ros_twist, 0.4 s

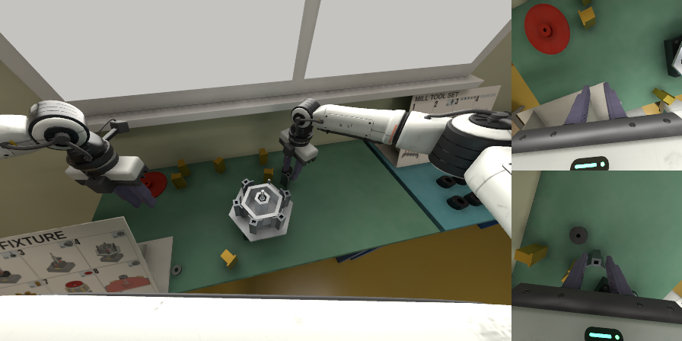R 544 -125 83, 0 0 -100, -84 -54 0, 40. L 363 315 175, 0 0 -100, 0 -100 0, 31. Base. Head 1 52. Camera 145 1 603, 62 1 -79, 2 -100 0

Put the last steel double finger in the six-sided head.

right_twist: {linear: {x: -0.001, y: 0.000, z: -0.069}, angular: {x: 0.00, y: -0.01, z: 0.01}}
right_gripper: {position: 0.000}
left_twist: {linear: {x: 0.000, y: 0.000, z: 0.000}, angular: {x: 0.00, y: 0.00, z: 0.00}}
left_gripper: {position: 0.031}
cmd_vel: {linear: {x: 0.000, y: 0.000}, angular: {z: 0.000}}
head: {pan: 0.00, tilt: 0.00}
